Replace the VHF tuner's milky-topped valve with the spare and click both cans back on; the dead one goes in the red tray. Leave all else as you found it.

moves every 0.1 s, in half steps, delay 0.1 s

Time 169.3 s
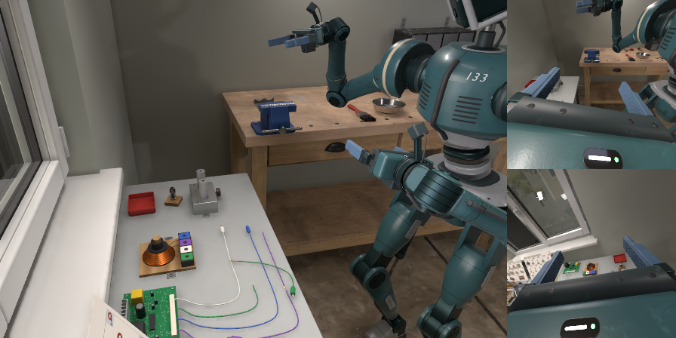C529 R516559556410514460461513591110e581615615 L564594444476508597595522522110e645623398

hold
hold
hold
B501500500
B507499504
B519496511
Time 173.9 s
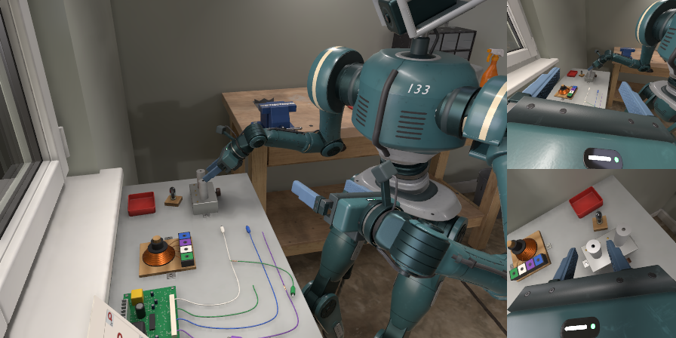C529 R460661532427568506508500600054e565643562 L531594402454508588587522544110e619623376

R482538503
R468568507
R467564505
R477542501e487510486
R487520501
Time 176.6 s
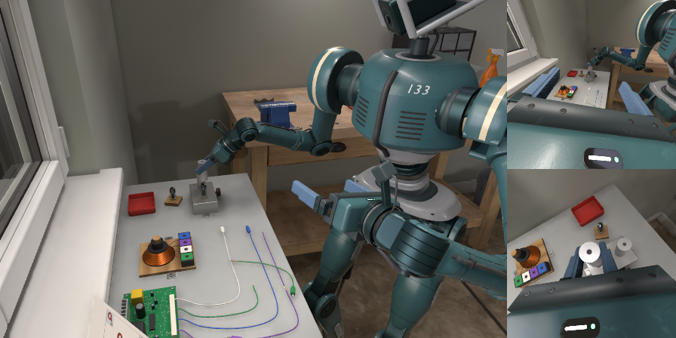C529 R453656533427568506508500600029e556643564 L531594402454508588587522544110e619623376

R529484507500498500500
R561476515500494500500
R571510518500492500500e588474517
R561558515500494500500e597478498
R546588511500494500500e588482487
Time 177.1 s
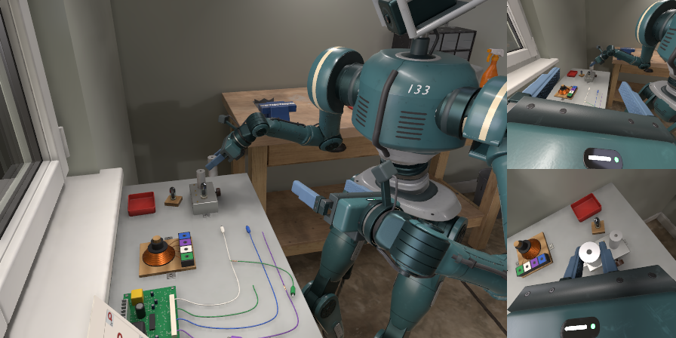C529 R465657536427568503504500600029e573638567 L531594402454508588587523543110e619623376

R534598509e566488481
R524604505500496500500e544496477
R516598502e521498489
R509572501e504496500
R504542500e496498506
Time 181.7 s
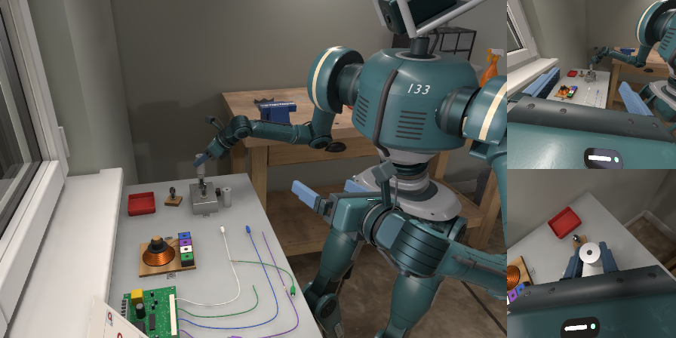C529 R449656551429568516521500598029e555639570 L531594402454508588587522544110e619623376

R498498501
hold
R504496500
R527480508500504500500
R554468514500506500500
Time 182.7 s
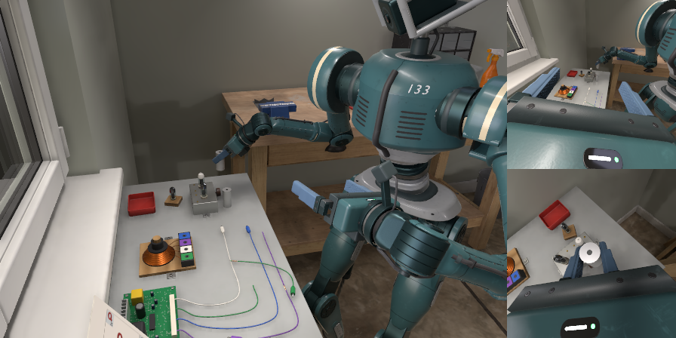C529 R468662557430568520527500596029e578636567 L531594402454508588587522544110e619623376

R534586509
R525588507500502500500e535508464
R517584504e520514461
R509566501500502500500e508512473
R504538498e501508487
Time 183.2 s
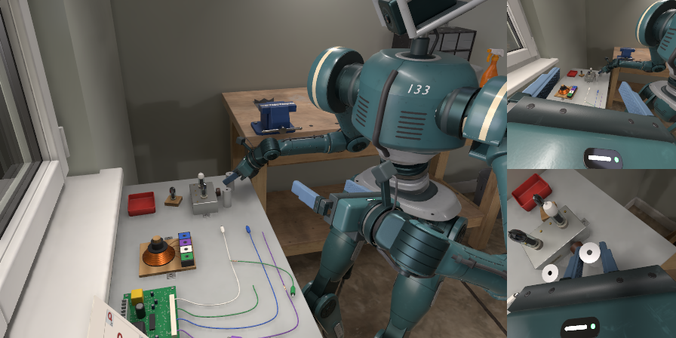C529 R474683558430568521529500596029e587638559 L530594402454508588587522544110e619623376

R500516500e498504494
R500504500e499500498
hold
hold
R500502500500500500515
hold
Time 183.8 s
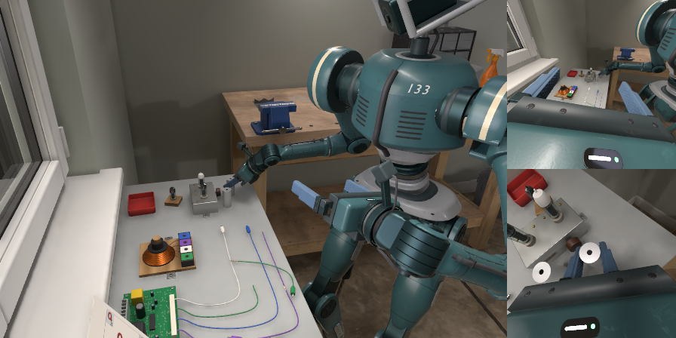C529 R475685558430568521529500596029e587638558 L531594402454508588587522544110e619623376

hold
hold
R504492498
R521462493
R535428490499500498500e534474509
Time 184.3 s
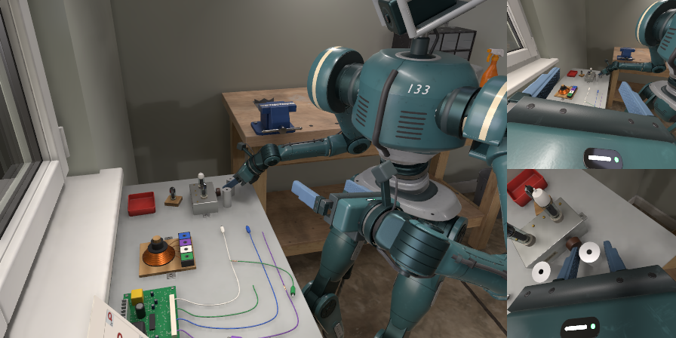C529 R475684558430568521529500596044e588637558 L530594402454508588587522544110e619623376

R518412486498498496500
R486416482499496494500
R446436481499494492500
R419456478497494493500e387528535
R404480478497492493500e374530521
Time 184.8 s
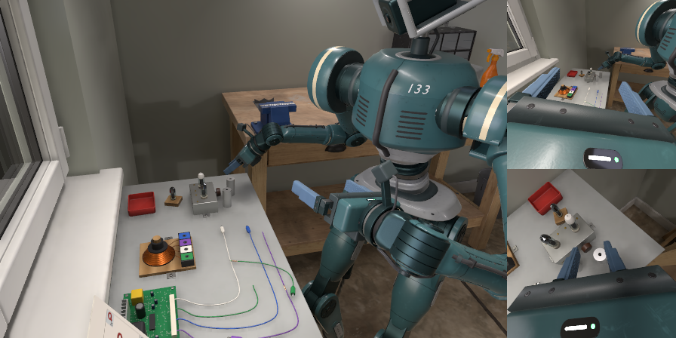C529 R472664553433571518526500597044e576637567 L531594402454508588587522544110e619623376

R404504480498492490493e381522511
R422540490e417514498
R442568501498498496500e456512488
R466566506e481512486
R480546504
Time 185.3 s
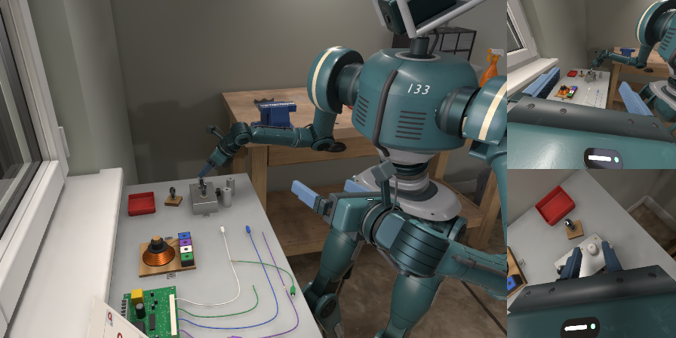C529 R451673551436576514522500598037e556641567 L530594402454508588587522544110e619623376

R492524501
hold
hold
R501500502501500502475
hold
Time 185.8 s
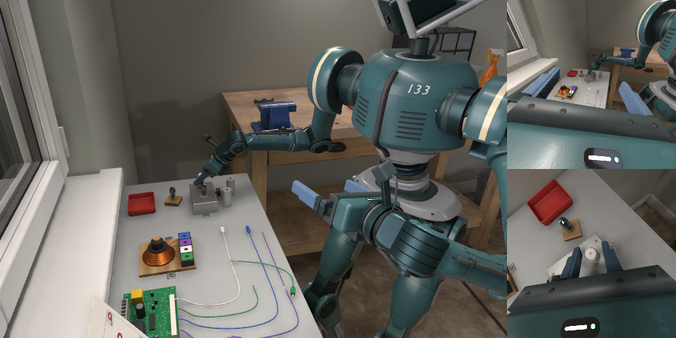C529 R449677551436576514522500598037e556642566 L531594402454508588587522544110e619623376

R500500500500500500500
hold
hold
hold
hold
R500500500500500500490
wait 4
R500490500
R500480500
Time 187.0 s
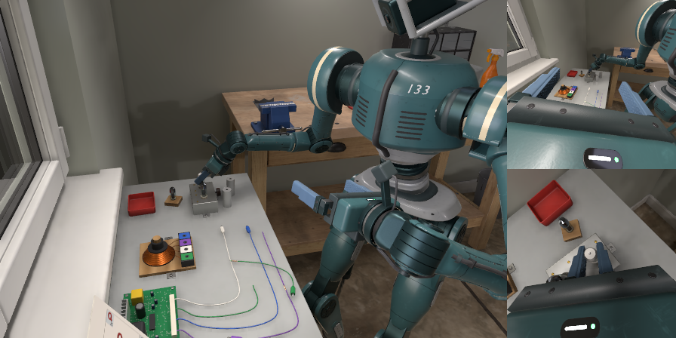C529 R449677551436575514522500598020e556642566 L530594402454508588587522544110e619623376

R502466499
R495464498499500498500
R464464487497498488500e435492506
R429466476495496478500e384488497
R411480470495496474500e364482486
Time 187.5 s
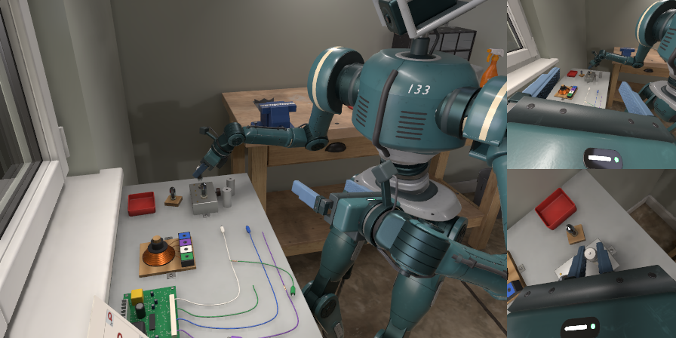C529 R444668549440579513521500598020e542639568 L531594402454508588587523544110e619623376

R406494468497496477500e368476476
R403504467496498480500e381472466
R404512469495498483500e389468454
R406524468495496483500e398466444
R411536470497496482500e404464432
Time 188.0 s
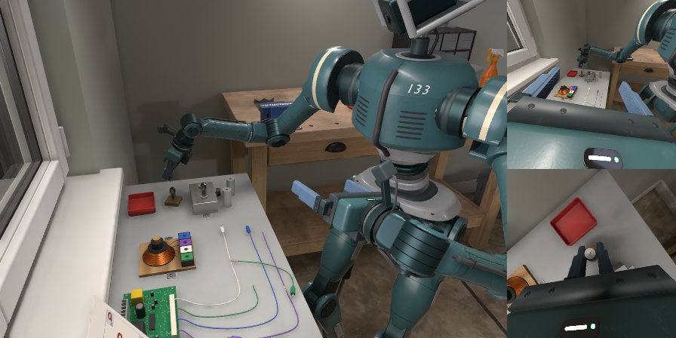C529 R419668541457590508518500598020e510631557 L530594402454508588587522544110e619623376

R426546475497498482500
R443552479497498484500
R460546482497496488500
R480526489
R494510496
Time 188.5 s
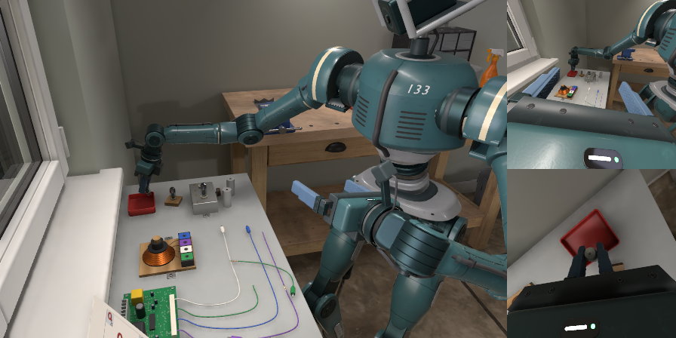C529 R403680536471596504516500599020e493622541 L530594402454508588587522544110e619623376

R502504499500500500500
hold
hold
R499500498
R499502498
R497520499
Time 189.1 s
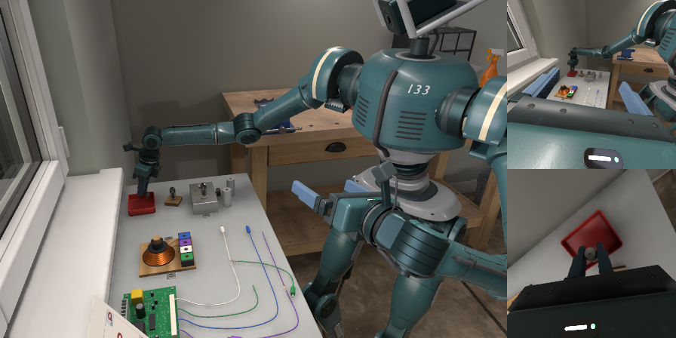C529 R403680536471596504516500599020e493622541 L531594402454508588587522544110e619623376

R495544498
R495544498
R497528499500500500512
R500512500
hold
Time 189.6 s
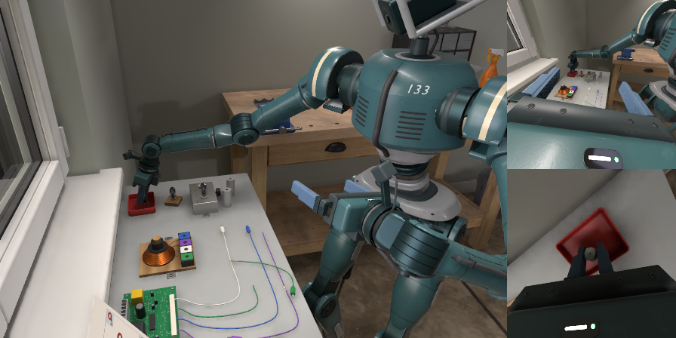C529 R402688535471596504516500599028e491621537 L530594402454508588587522544110e619623376

hold
hold
hold
hold
R503464501
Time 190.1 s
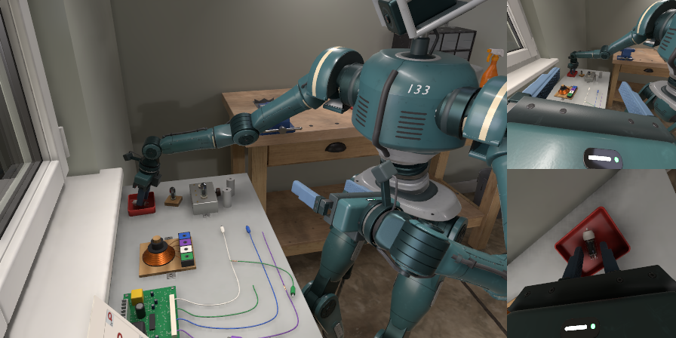C529 R402689535471596504516500599032e491621537 L531594402454508588587522544110e619623376

R505432502501500502516
R522432506502502510500
R539450505505504517500
R554464510505506522500e575546564
R566470513505506522500e585544562
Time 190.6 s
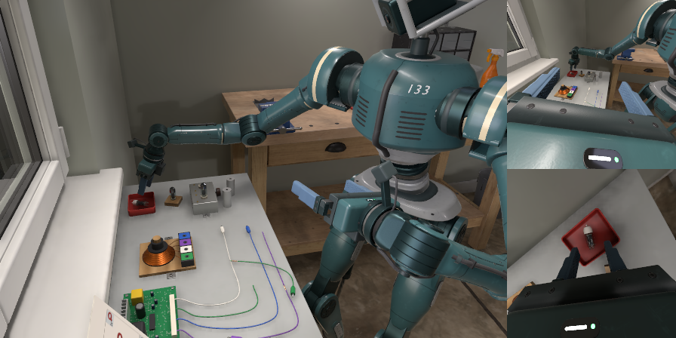C529 R408675536463592507518499598048e503629551 L530594402454508588587522543110e619623376

R579480516506506524500e596542561
R583492517505506526500e601538555
R575502518505506526500e602534539
R560514518505506528500
R541518515506506524500
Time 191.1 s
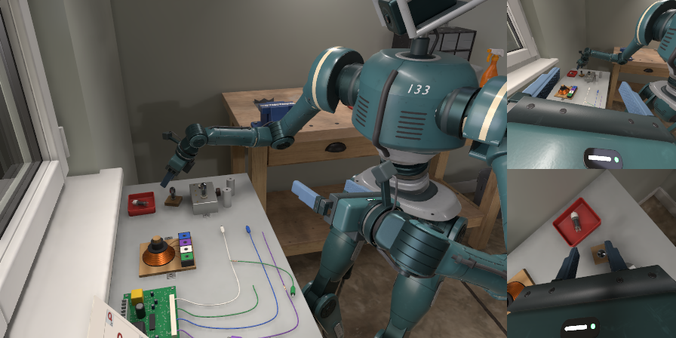C529 R428672540442581514523500597048e529639563 L531594402454508588587522543110e619623376

R521510508
hold
hold
R500502500500500500500
hold
R492518501500500500490
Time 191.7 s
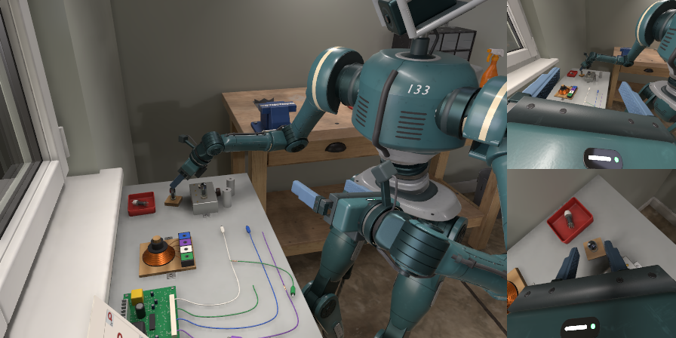C529 R431674542436575516525500597048e534640564 L531594402454508588587522544110e619623376

R472552505
R462570508
R470558506
R484534504e491506484
hold
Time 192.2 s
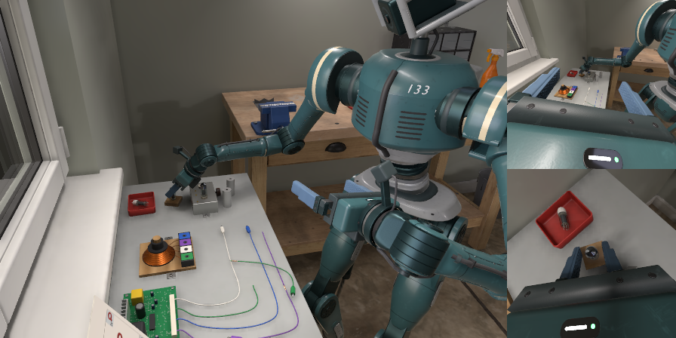C529 R425686543437576516525500597038e530641560 L530594402454508588587522544110e619623376

R498504501
hold
R500500500500500500475
hold
hold
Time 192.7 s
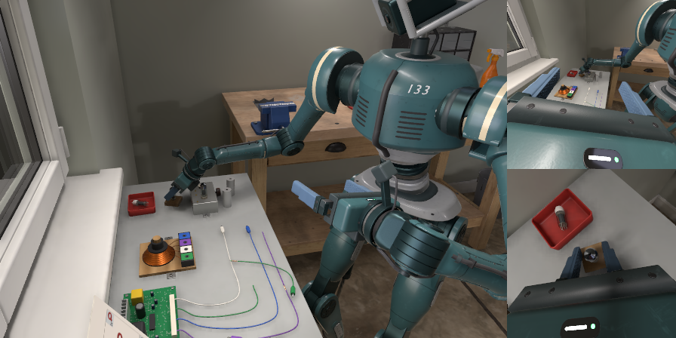C529 R424687543436576516525500597029e530641560 L531594402454508588587522544110e619623376

hold
hold
hold
hold
R500500500500500500490
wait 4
R500484500
R503466501
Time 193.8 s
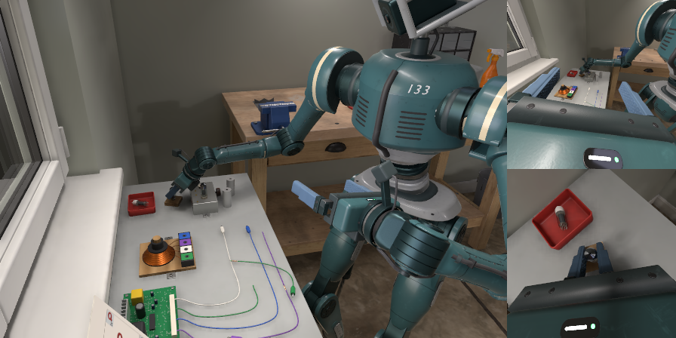C529 R425686543436575516525500597019e530641560 L530594402454508588587522544110e619623376

R520440507
R540424513500498500500e531486537
R561428522e550486542
R578448525500496500500e568488543
R589474530e586488538
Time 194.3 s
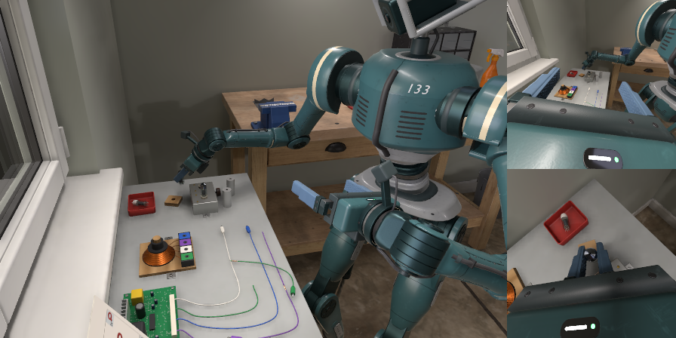C529 R437669547436575515523500597019e540638570 L531594402454508588587522544110e619623376

R587496530502496499500e590490527
R555520518e561496511
R520534507
R501526502
R500510500
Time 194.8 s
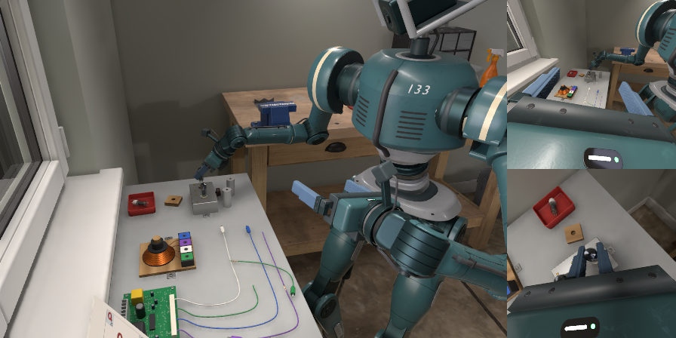C529 R449673551436575514521500598019e553637573 L530594402454508588587522544110e619623376

hold
hold
R500506500
R500510500
R500516500
